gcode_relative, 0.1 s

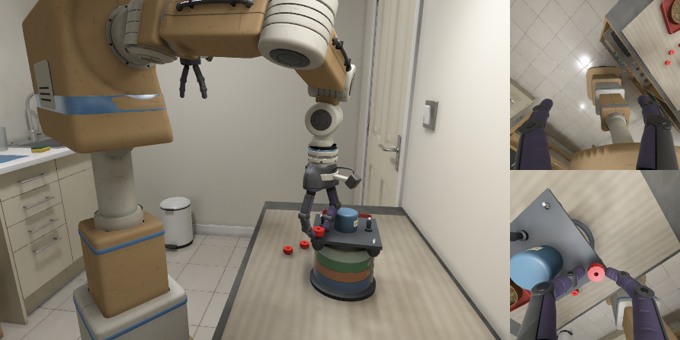R 267 -485 169, 0 1 -100, -100 5 0, 30, tips 0 -23 146, 0 23 147. L 327 117 444, 0 0 -100, 0 -100 0, 126, tips 0 75 146, 0 -74 147. Base. Camera -247 -875 467, 63 73 -25, 76 -65 -2

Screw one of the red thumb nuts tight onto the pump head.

T1 G91 G1 X0.0 Y0.0 Z0.0 A0.0 B0.1 C12.3 S29.7
T2 G91 G1 X-0.4 Y-0.2 Z0.1
